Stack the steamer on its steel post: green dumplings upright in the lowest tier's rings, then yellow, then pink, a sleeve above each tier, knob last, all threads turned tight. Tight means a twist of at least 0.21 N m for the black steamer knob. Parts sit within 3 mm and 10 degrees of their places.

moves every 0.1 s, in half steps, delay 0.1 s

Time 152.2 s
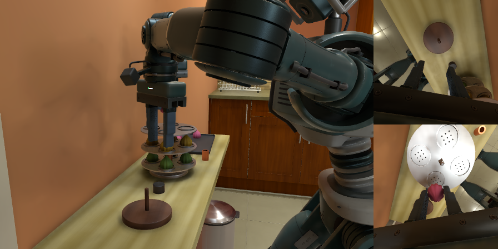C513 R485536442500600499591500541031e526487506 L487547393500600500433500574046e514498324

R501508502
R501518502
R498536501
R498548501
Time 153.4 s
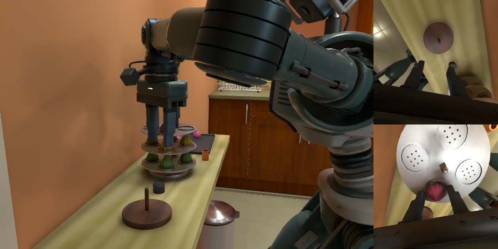C513 R485550442499600499591501541046e524493507 L487547393500600500433500574046e514498324

hold
R500488500
R501472502
R501450506
R501434520
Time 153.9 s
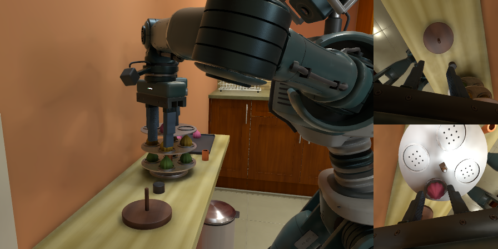C513 R485546442499600500591501541046e525490507 L487547393500600500433500574046e514498324

R503448552500498500500e522472540
R506472584499496498500e527486565
R505496600499496498500e532502578
R503512601500494500500
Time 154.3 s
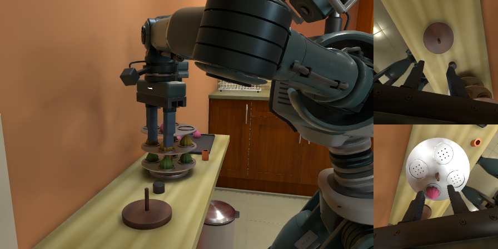C513 R486537453500600499590501543046e529487516 L487547393500600500433500574046e514498323

R505520600500494500500
R505524600500494500500
R505524600500492500500
R504524603502492499500
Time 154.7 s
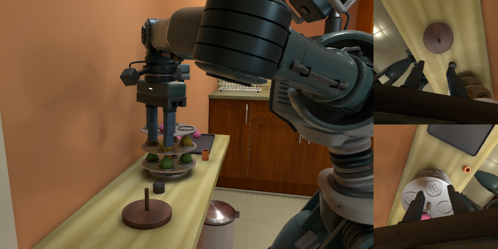C513 R487541479499600499588501547046e540492536 L487547393500600500433500574046e514498323

R505524600502494499500
R505524600500494500500e546516549
R505522600500494500500e549514545
R504522598500494500500e546516540
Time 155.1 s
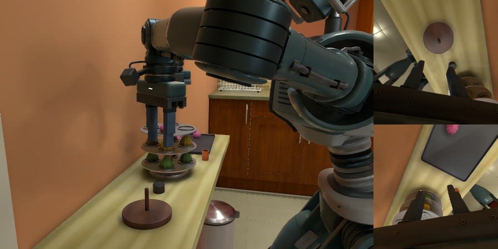C513 R488546501500600499585501552046e550496547 L487547393500600500433500574046e514498323

R505532596500492500500
R503542592502492499500
R502558581502494499500
R502572568500496500500
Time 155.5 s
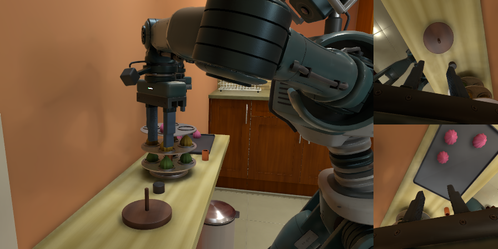C513 R489554522500600499582501557046e558502554 L487547393500600500433500574046e514498323

R503578547
R502574528501498502500
R499556512
R499534503
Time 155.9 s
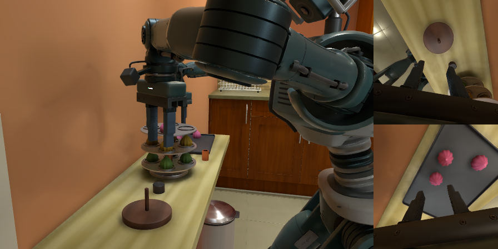C513 R489571531500600499581501559046e561509556 L487547393500600500433500574046e514498324

R500516500
hold
R500500500
hold
R500502500
R500510500
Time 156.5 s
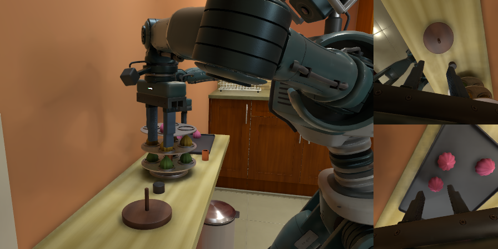C513 R489574531499600499581501559046e560509556 L487547393500600500433500574046e514498324

R498522501
R498534501
R500540500
R501530502e498504496
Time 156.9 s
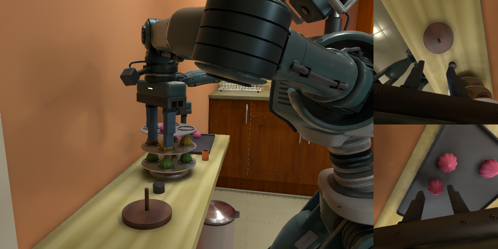C513 R489580532500600499581501559046e560512556 L487547393500600500433500574046e514498324

R500516500
hold
hold
R500500500500500500488
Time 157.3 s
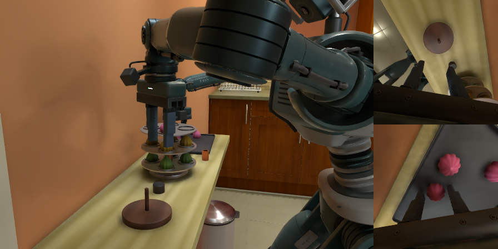C513 R489583532500600499581501559046e559512556 L487547393500600500433500574046e514498324

hold
hold
hold
R500500500500500500495
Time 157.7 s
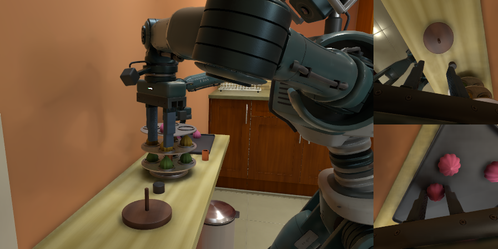C513 R489583532500600499581501559035e559512556 L487547393500600500433500574046e514498324

hold
hold
hold
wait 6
R500486500
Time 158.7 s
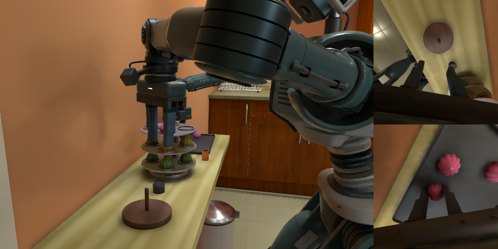C513 R489583532500600499581501559031e559512556 L487547393500600500433500574046e514498324

R500470500502502499500
R500442496
R497418486
R493410468
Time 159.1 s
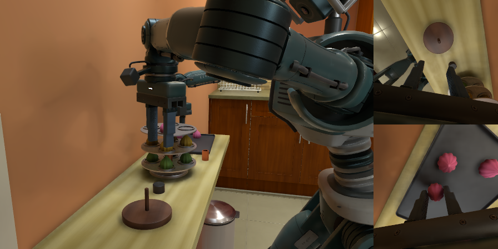C513 R489573531500600500581500558031e560508556 L487547393500600500433500574046e514498324

R491412449
R485422429500498500500
R483436415e456464466
R480454405
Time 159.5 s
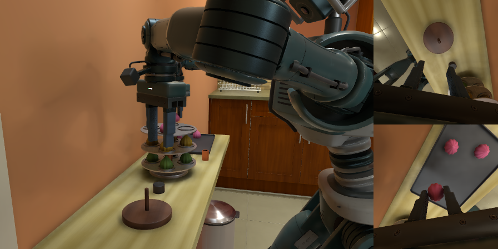C513 R486555518499600500581501559031e553500550 L487547393500600500433500574046e514498324

R477462400
R478466397
R479466399
R479466399500498500500
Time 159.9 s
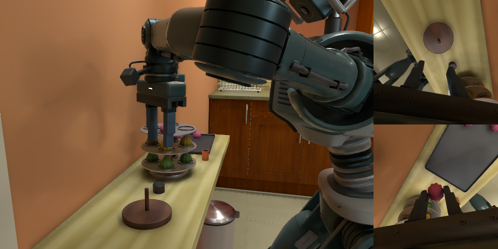C513 R482546496500600500581500558031e541495539 L487547393500600500433500574046e514498324

R479468399
R478468397e456472424
R479468399
R479474403
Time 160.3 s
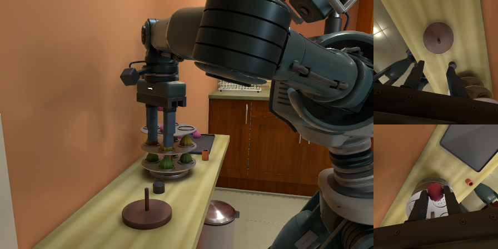C513 R477539473500600500581500559031e531490522 L487547393500600500433500574046e514498324

R481480416
R486492440
R493502463
R497506486
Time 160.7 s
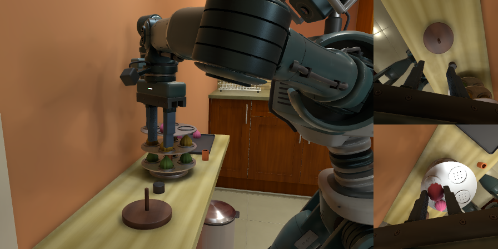C513 R474536457500600500581500559031e526489509 L487547393500600500433500574046e514498324

R498502496
R500500500499500498500
R500500500
hold
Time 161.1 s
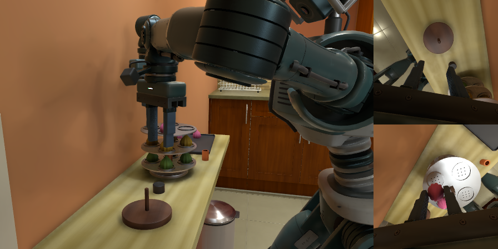C513 R473536455500600500581500559031e526489509 L487547393500600500433500574046e514498324

hold
R499508503
R499520503
R498538501
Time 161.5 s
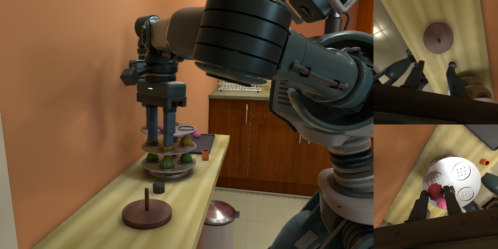C513 R473538456500600500581500559031e526490509 L487547393500600500433500574046e514498324

R498550501
R500550500
R500542500
R500528500
